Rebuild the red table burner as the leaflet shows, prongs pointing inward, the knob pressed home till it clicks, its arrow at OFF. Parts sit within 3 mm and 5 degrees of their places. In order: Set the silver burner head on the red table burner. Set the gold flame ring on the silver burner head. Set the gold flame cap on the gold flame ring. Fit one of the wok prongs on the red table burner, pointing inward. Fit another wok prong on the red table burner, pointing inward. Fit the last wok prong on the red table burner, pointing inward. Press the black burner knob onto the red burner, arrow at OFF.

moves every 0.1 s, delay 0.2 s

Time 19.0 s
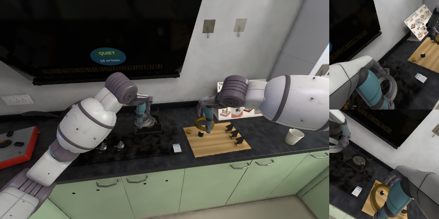C536 R550612377500600500486500599087t522500654i530607655m506608654e649547286 L475613383500600500484500401082t522495653i530393655m506392655e394619297 E504536

B504506509
B507511515
B510515522
B513519528
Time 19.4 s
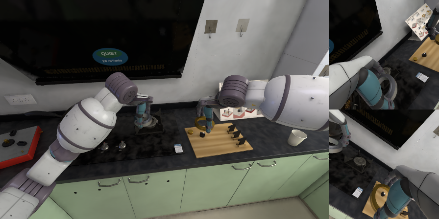C536 R550612377499600500486500599087t522500654i530607655m506608654e648547286 L475612383500600500484500401082t522495653i530393655m506392655e393619297 E504536

B516523534
B518527538
B519530543
B521533547
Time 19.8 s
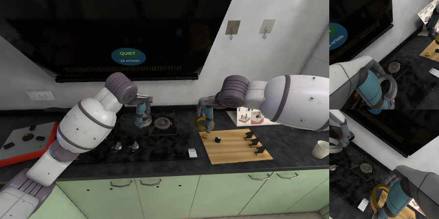C536 R550613377499600500486500599087t522500654i530607655m506608654e649547286 L475612383500600500484500401082t523495653i530393655m506392655e393619297 E504536

B522535551
Lt499485500 B523538554
B524539556
B525540557
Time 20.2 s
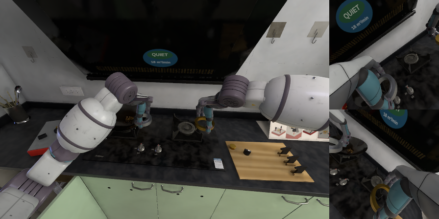C536 R550613377500600500486500599087t522500654i530607655m506608654e649547286 L475613383500600500484500401082t522495653i530393655m506392655e393619296 E504536

B526541558
B526541559
L499499499 B525541558
B525540557
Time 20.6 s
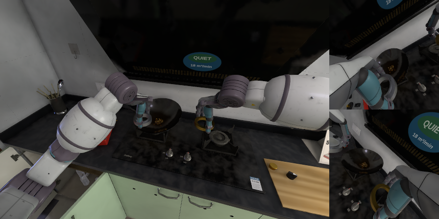C536 R550613377500600500486500599087t522500654i530607655m506608654e653547281 L475613383500600500484500401082t521495653i530393655m506392655e397619297 E504536

B524538554
B523536551
B521533548
B519530544
